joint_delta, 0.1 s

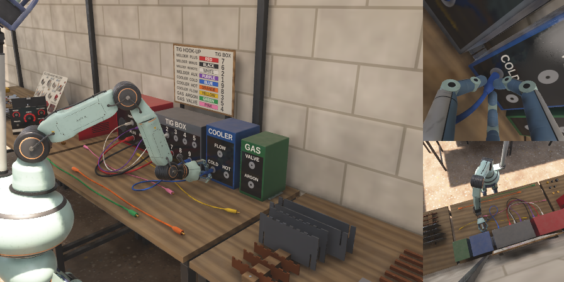R joints 29 53 103 -36 -60 75, 630 -233 64, 95 3 -31, 18 -87 46, 20, tips 0 -22 145, 9 3 140, -20 9 145. Torso joints 276. Base. Camera -529 -1393 782, 68 66 -33, 70 -71 1

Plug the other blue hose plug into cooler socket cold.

R493505511540478470499t500500500i499500499m500500500 B500500500
